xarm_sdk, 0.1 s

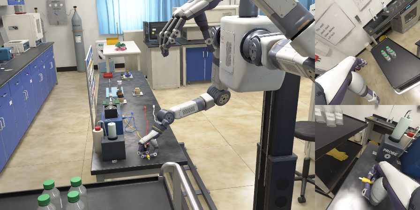R 448 -161 -5, 0 35 -94, 100 1 0, 1, tips 18 34 105, 19 57 107, 6 43 72, -10 40 64, -21 39 57. L 382 434 604, 0 0 -100, -100 0 0, 96, tips 15 12 123, 21 -106 124, 4 -106 125, -13 -107 122, -28 -104 102. Base. Camera 555 1208 725, -11 -94 -32, -99 13 -3
right.set_servo_cartesian([448.2, -161.3, -4.8, -179.9, -20.7, 90.5])
right.set_gripper_position(7)
right.move_thumb(17.9, 34.4, 104.9)
right.move_index(18.6, 57.3, 107.0)
right.move_middle(5.9, 43.2, 71.8)
right.move_ring(-9.7, 40.0, 64.0)
right.move_little(-21.2, 39.3, 57.5)
left.set_servo_cartesian([381.9, 434.1, 604.2, 180.0, 0.0, -90.0])
left.set_gripper_position(850)
left.move_thumb(15.0, 12.0, 123.1)
left.move_index(21.1, -105.6, 124.2)
left.move_middle(4.0, -106.2, 125.3)
left.move_ring(-12.6, -106.9, 121.5)
left.move_little(-28.2, -104.4, 102.2)
base.move(0.0, 0.0, 0.0)

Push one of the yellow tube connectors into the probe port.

right.set_servo_cartesian([448.3, -161.1, -4.7, -180.0, -20.7, 90.5])
right.set_gripper_position(0)
right.move_thumb(18.8, 40.8, 103.0)
right.move_index(20.3, 50.0, 103.8)
right.move_middle(5.9, 43.2, 69.0)
right.move_ring(-9.7, 40.0, 61.2)
right.move_little(-20.2, 39.3, 55.2)
left.set_servo_cartesian([381.9, 434.1, 604.3, 180.0, 0.1, -90.0])
